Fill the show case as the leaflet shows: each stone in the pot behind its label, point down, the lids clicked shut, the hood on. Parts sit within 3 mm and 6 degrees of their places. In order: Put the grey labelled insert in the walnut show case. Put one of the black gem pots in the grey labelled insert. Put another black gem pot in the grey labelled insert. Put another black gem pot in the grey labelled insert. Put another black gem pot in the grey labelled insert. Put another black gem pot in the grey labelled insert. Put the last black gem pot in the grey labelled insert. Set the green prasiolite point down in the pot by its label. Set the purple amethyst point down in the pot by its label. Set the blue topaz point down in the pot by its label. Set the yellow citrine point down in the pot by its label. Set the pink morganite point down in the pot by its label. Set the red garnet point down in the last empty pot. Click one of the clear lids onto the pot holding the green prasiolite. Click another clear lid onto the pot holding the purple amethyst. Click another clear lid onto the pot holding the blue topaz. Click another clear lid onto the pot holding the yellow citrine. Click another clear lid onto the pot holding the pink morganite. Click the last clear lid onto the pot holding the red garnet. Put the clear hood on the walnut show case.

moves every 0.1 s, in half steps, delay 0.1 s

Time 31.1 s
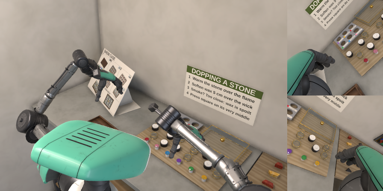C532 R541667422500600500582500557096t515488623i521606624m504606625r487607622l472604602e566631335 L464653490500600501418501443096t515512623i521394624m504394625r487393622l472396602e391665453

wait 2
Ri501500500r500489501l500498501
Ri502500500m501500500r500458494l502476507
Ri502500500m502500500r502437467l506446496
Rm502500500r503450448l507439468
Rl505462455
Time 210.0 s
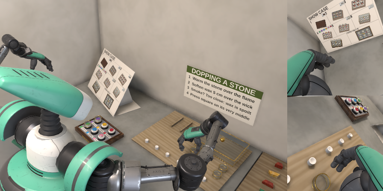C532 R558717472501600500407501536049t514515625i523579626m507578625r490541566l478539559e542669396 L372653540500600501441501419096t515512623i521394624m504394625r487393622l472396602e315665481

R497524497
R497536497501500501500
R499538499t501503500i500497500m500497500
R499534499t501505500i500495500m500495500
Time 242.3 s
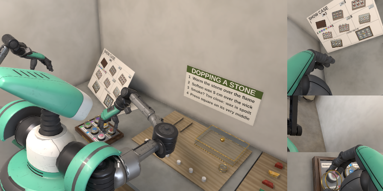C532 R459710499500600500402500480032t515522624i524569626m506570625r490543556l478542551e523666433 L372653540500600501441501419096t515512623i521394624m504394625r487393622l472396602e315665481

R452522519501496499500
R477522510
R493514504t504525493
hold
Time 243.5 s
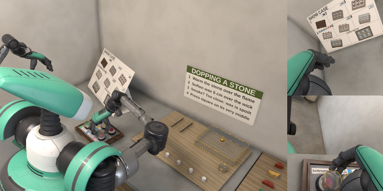C532 R450718502499600500403499477032t516522624i524569626m506570625r490543556l478542551e515669440 L372653540500600501441501419096t515512623i521394624m504394625r487393622l472396602e315665481

R500510500i498486496m500490497
R500508500
R500506500
R499506499
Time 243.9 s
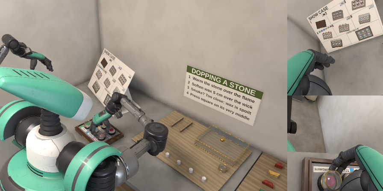C532 R450720502499600500403499477032t516522624i524569626m506570625r490543556l478542551e515670440 L372653540500600501441501419096t515512623i521394624m504394625r487393622l472396602e315665481

R499506499
R500508500
R500512500
R500518500
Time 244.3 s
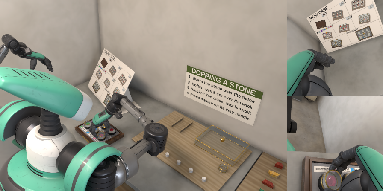C532 R450721502499600500403499478032t516522624i524568626m506570625r490543556l478542551e514671440 L372653540500600501441501419096t515512623i521394624m504394625r487393622l472396602e315665481

R500522500497500500500
R501526499
R500528500t501525493m499490497
hold
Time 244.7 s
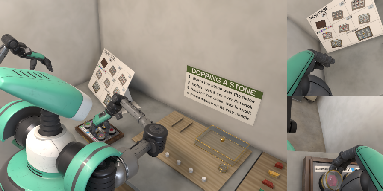C532 R450722502499600500403499478032t516522624i524568625m506569624r490543556l478542551e514672440 L372653539500600501441501419096t515512623i521394624m504394625r487393622l472396602e315665481

R501526499
hold
hold
R503510500
R503498500t501520496i499491498m500493499
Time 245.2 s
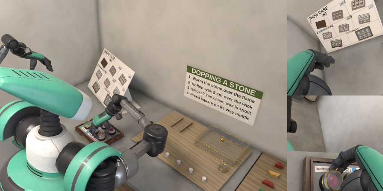C532 R450722502499600500403499478032t515521624i524567625m505568624r490543556l478542551e514672440 L372653539500600501441501419096t515512623i521394624m504394625r487393622l472396602e315665481

R501494501t500507499i500497499m500497499
R500494500t500499500i500500499m500500499
Rt500499500i500501500m500501499
R499496499t501498500i500502500m500501500e503490497
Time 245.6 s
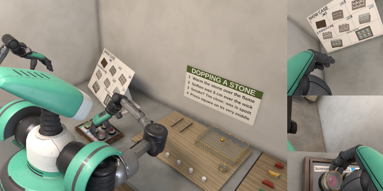C532 R450721502499600499403499478034t515520625i524568625m505570624r490543556l478542551e514672440 L372653540500600501441501419096t515512623i521394624m504394625r487393622l472396602e315665481

Rt500498500i500502500m500502500
Rt500496499i499506500m500505500r500499501l500499501
Rt500498500i499506501m500505501r500499502
Ri500505500m501504501r500498506l501498505
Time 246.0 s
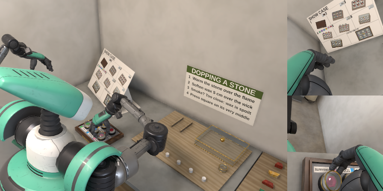C532 R450721502499600499403499478040t515517624i524572625m505572624r490543556l478541551e514670440 L372653540500600501441501419096t515512623i521394624m504394625r487393622l472396602e315665481

R501496499t500499500i500504500m501504501r500499504l501499504
R501480499r500499507l501498504
R501464499i500502500l501499503
R510460496r500499503
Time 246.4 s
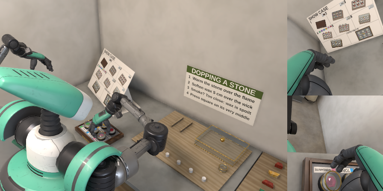C532 R450719502499600499403499478048t515515624i524578625m506578625r490541562l479539556e515670440 L372653540500600501441501419096t515512623i521394624m504394625r487393622l472396602e315665481

R524464494500502500500r500500502l500500502
R550474484500506500500
R573484476500512500500e552490453
R593492469500522500500l500501501e562492438
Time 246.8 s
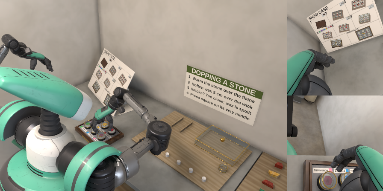C532 R455712500499600499402499479049t515515624i524579625m506578625r490540566l479538559e519667437 L372653540500600501441501419096t515512623i521394624m504394625r487393622l472396602e315665481

R603494468500528500500e566494421
R606496465500532500500e560498415
R605498466500534500500e552498415
R605500466499536499500e543498414
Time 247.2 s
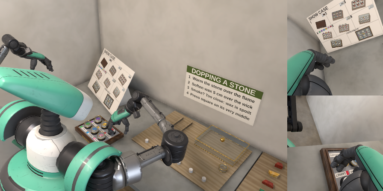C532 R477710493499600500400499499049t515515624i524579625m506578625r490540566l479539560e532666421 L373653540500600501441501419096t515512623i521394624m504394625r487393622l472396602e315665481

R606500468499534499500e535498417
R605498467500534500500e528496418
R605500466500534500500e522496420
R605500466500534500500e516496426
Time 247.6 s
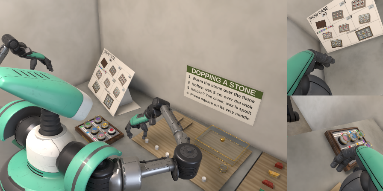C532 R499710486500600501403499525049t515515624i524579625m506578625r490540566l479539560e540665403 L372653540500600501441501419096t515512623i521394624m504394625r487393622l472396602e315665481

R605500466499534499500e512496433
R606500465499534499500e507496437
R608500467499536499500e504496442
R606498468500536500500e501496448
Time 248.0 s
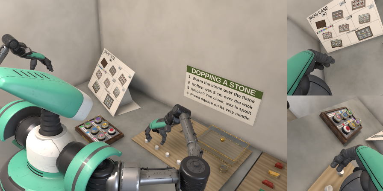C532 R522710479500600501413500549049t515515624i524579625m506578625r490540566l479539560e543665387 L372653540500600501441501419096t515512623i521394624m504394625r487393622l472396602e315665481

R605500466500534500500e499496455
R605500466500534500500
R605500466499534499500
R605500466499534499500
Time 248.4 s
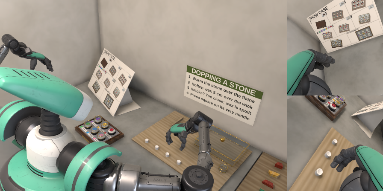C532 R545710472500600501428499570049t515515624i524579625m506578625r490540566l479539560e543664377 L372653540500600501441501419096t515512623i521394624m504394625r487393622l472396602e315665481

R605498466500534497500
R605500466500536497500
R605500466500536500500e499494493
R606504465500534500500e500494500
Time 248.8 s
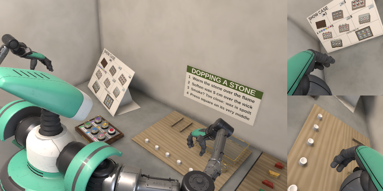C532 R567710464500600500449500586049t515515624i524579625m506578625r490540566l479539560e543664373 L372653540500600501441501419096t515512623i521394624m504394625r487393622l472396602e315665481

R603506468500530497500e502498511
R593516472500522497500e505506526
R579522477499514499500e503506536
R552528485499508499500
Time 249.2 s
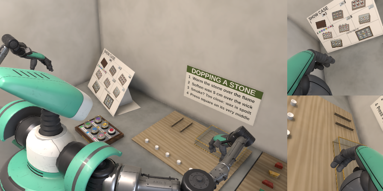C532 R589712457500600501469500595049t515515624i524579625m506578625r490540566l479539560e543664375 L373652540500600501441501419096t515512623i521394624m504394625r487393622l472396602e315665481

R524530494
R507520499
hold
hold
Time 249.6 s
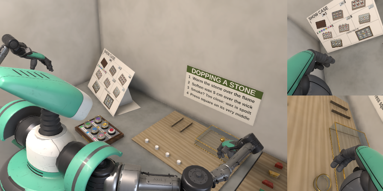C532 R597718455500600500472500596049t515515624i524579625m506578625r490540566l479539560e543666380 L373653540500600501441501419096t515512623i521394624m504394625r487393622l472396602e315665481

hold
R500512500
R500524500
R497534500
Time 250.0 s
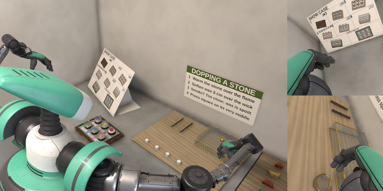C532 R597718455501600500472500596049t515515624i524579625m506578625r490540566l479539560e543666380 L372653540500600501441501419096t515512623i521394624m504394625r487393622l472396602e315665481

R499536501t500503500i500497500m500497500
R500534500t500505500i500495500m500495500
R500526500i500495500
R500514500t500504500i500495500m500495500
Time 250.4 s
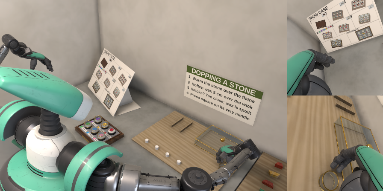C532 R597726455501600500472500596044t515517624i524576625m506576625r490540566l479539560e543669380 L372653540500600501441501419096t515512623i521394624m504394625r487393622l472396602e315665481

Rt500504500i500495500m500495500
Ri500495500m500495500
Rt500499500i500495500m500500501
R499500499t501508499i500497499m500497499r500500499l500500499
